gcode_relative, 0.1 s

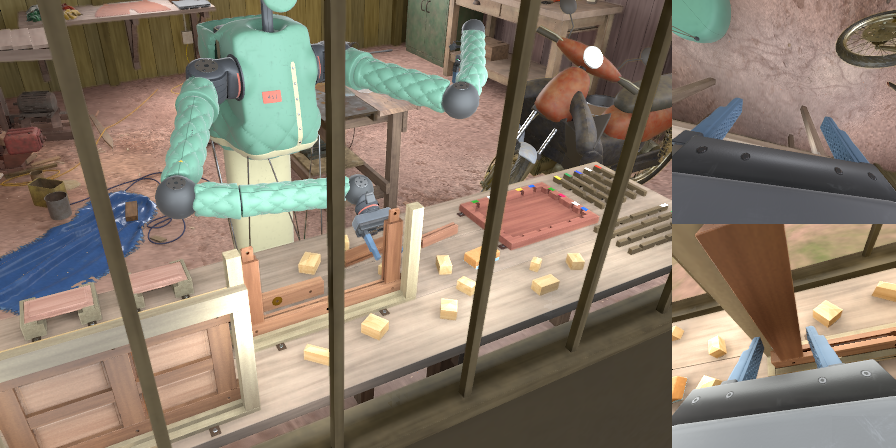R 877 -45 139, 86 -7 -50, -8 -100 0, 60. L 247 768 282, 0 0 -100, 0 100 0, 110. Base. Camera 1906 -812 1038, -73 43 -54, 51 86 0

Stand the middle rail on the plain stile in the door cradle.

T1 G91 G1 X-13.2 Y0.7 Z2.7 A0.6 B0.4 C-1.9 S57.4
T2 G91 G1 X-0.3 Y-0.2 Z0.2
